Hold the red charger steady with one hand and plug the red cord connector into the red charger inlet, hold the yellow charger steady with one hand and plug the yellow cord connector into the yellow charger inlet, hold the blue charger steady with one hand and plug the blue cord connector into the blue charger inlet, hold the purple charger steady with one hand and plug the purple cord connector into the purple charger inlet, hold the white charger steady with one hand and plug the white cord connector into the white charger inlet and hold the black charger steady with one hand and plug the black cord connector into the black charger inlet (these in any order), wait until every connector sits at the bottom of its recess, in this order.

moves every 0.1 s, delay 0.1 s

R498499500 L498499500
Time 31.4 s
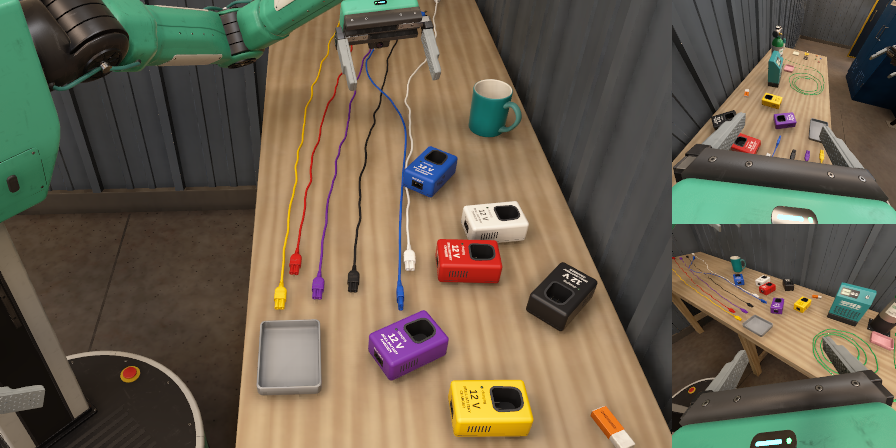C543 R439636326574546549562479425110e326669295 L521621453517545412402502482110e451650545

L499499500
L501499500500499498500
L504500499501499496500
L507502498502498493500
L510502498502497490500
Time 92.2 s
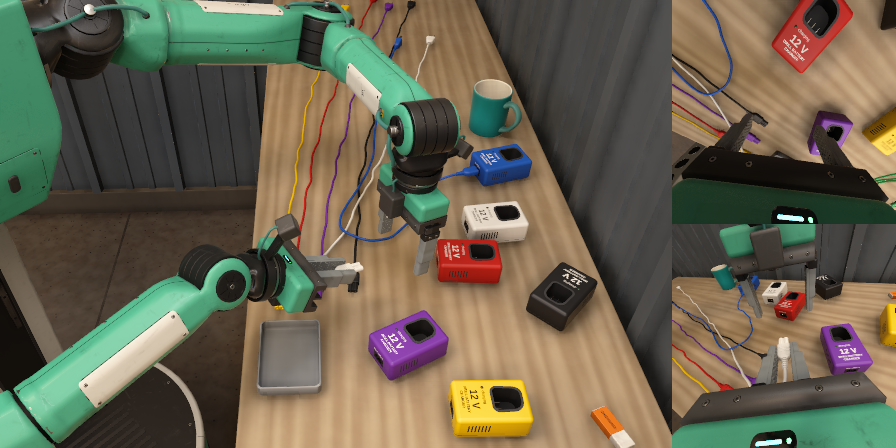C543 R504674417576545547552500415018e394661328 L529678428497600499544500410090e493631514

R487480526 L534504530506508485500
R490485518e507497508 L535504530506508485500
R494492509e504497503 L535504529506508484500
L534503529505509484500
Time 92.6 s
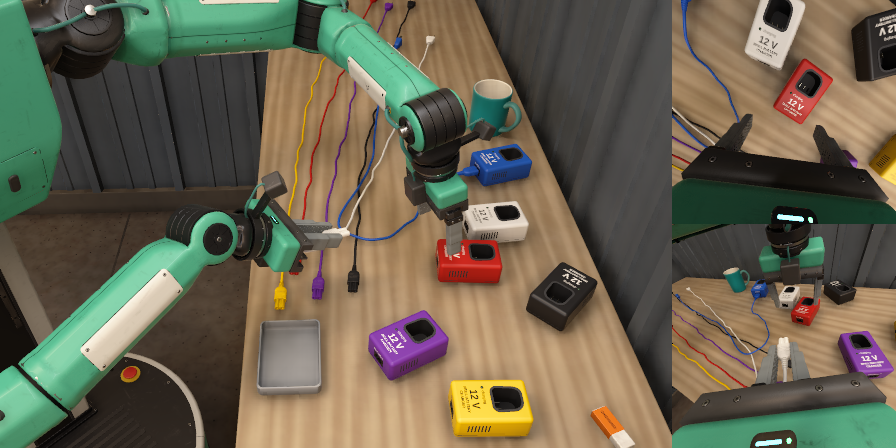C543 R500668425576545547553500415018e397660331 L545681442520598507533500406090e490626520

L533503529504509485500
L534503529504508484500
L533502528504507484500
L530501525503507486500
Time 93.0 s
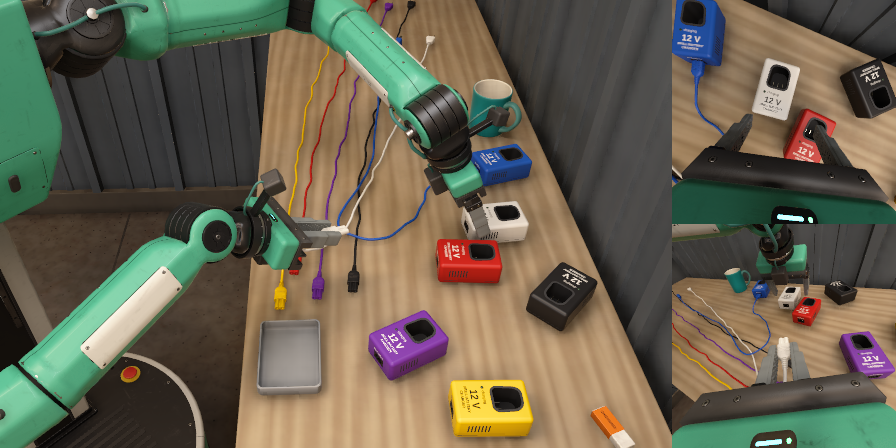C543 R500668425576545547553500415018e397660331 L561683454543590509521500402090e487620527

L522501519502506489500
L514500512501504492500
L506499505
hold
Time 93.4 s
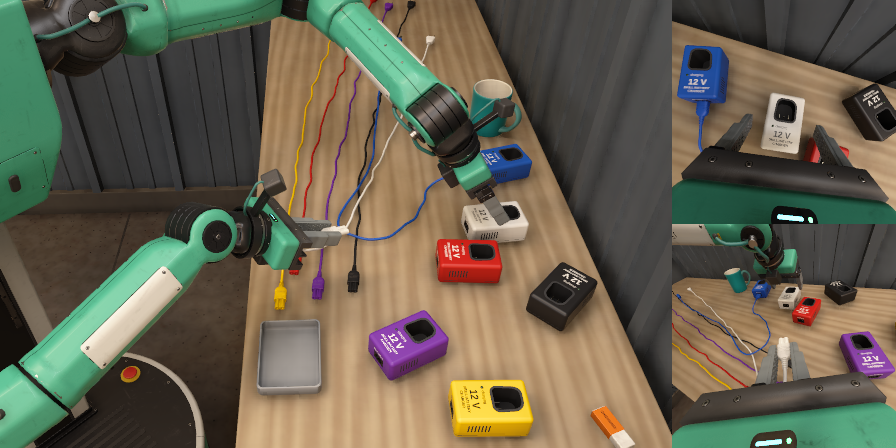C543 R500668425576545547553500415018e397660331 L568683460554584508514500401090e485617530

hold
L503504500
L507510500
L511518500
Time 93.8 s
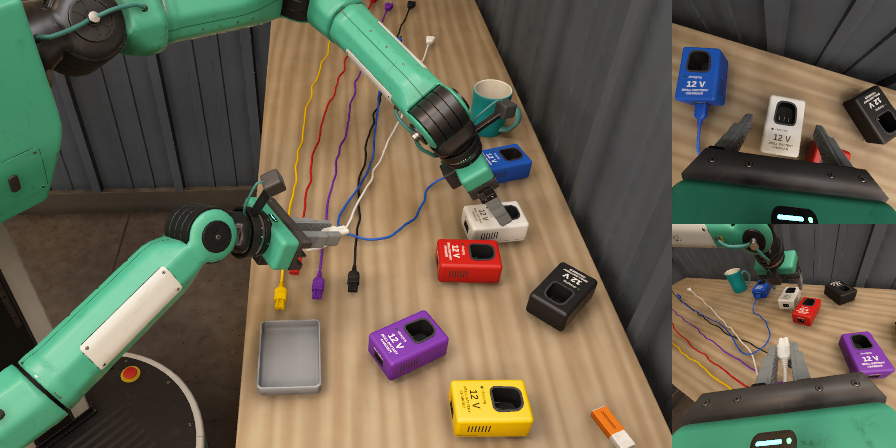C543 R500668425576545547553500415018e397660331 L570686460554584508514500401090e485619529

L514522500
L515522501
L513519502500501499500
L509514501
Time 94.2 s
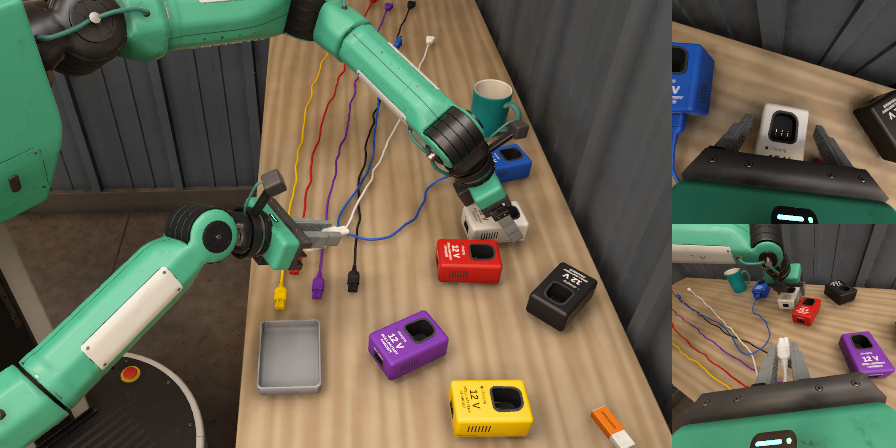C543 R500668425576545547553500415018e397660331 L577696461554584508514500401090e487626525

L505508501
L502504500
hold
hold
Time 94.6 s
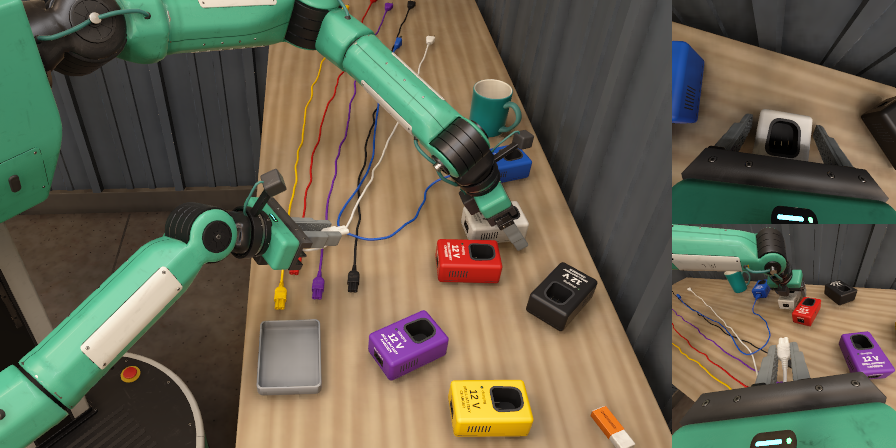C543 R500668425576545547553500415018e397660331 L578699461554584507514500401090e488628523

L498498501500500500460
L498498501500500500460
L499498500500500500460
L499498500500500500490
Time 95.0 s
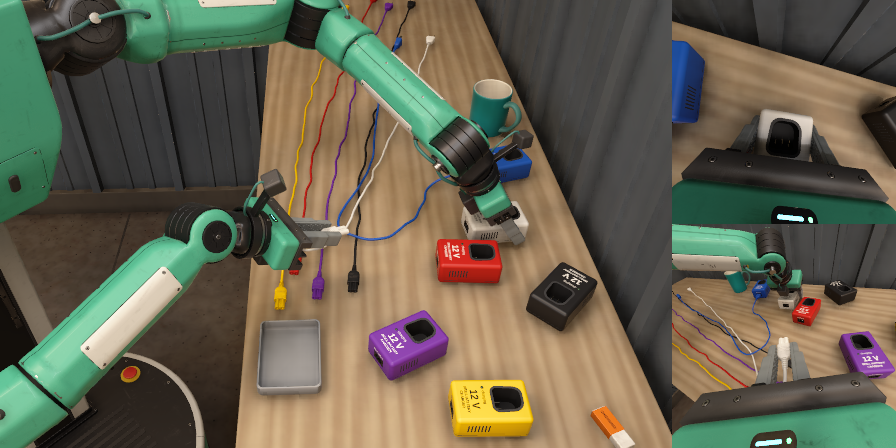C543 R500668425576545547553500415018e397660331 L578699461554584507514500401065e488628523

L499498500500500500490
L499498500500500500490
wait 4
L498492500
L498484500
L496473499500499500500
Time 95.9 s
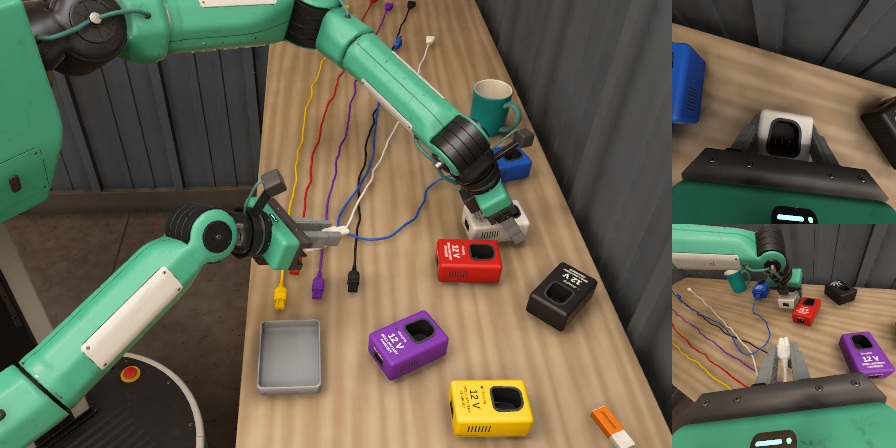C543 R500668425576545547553500415018e397660331 L578696461554584508514500401065e488627524

L490466497499498501500
L480464494499495502500
L469466490499492504500
L459471487499490505500
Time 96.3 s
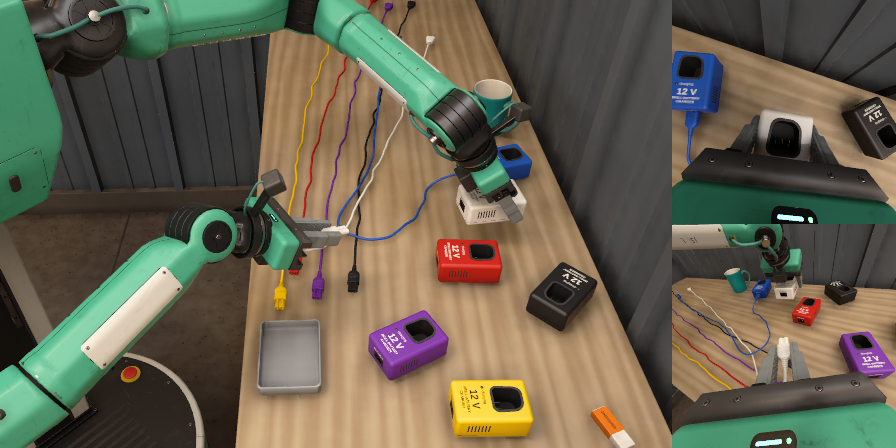C543 R500668425576545547553500415018e397660331 L571682458551586510521499402065e487621527

L453478485499488506500
L449485483498487507500e503500496
L447490482498487507500e504503494
L447497482498487506500e504506494
